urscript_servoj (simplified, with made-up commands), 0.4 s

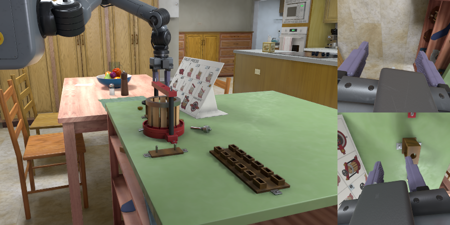R joints 114 12 103 116 63 14 -56, 244 -592 149, -1 0 -100, -31 95 1, 45. L joints 156 7 -138 120 -29 42 -162, 387 63 298, 0 0 -100, 0 -100 0, 94. Torso joints 563. Base. Camera -1043 -419 380, 95 -15 -27, -16 -99 0
right: servoj([1.9850, 0.2076, 1.8047, 2.0218, 1.1057, 0.2366, -0.9763])
right: rq_move(133)
left: servoj([2.7266, 0.1251, -2.4029, 2.0966, -0.5016, 0.7405, -2.8284])
left: rq_move(0)
set_torso([0.563])
set_base([0.000, 0.000, 0.0000])

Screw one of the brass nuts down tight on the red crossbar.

right: servoj([1.8958, 0.4635, 1.8432, 1.9299, 1.0778, 0.1379, -1.1264])
left: servoj([2.7272, 0.1243, -2.4026, 2.0961, -0.5021, 0.7417, -2.8283])
set_base([0.000, 0.000, -0.0001])
